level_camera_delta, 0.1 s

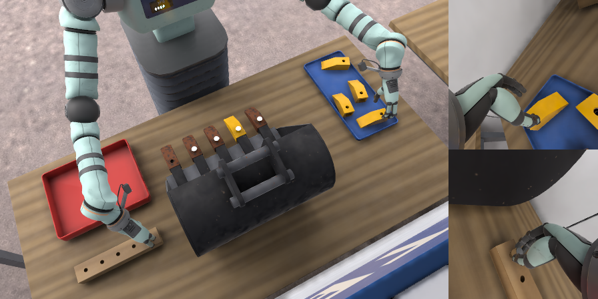R -272 989 201, 0 100 0, 78 0 -62, 10, tips 13 28 104, 20 50 106, 5 50 105. L 480 963 616, 0 100 0, -28 0 96, 52, tips 13 -7 105, 18 -72 106, 4 -72 105. Base. Camera 1051, -4 90 44, 100 4 0

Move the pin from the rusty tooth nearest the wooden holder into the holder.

R500509500500500500490t501511497i498491497m500496498 L500500500500500500501t500500500i500500500m500501500 B500500500
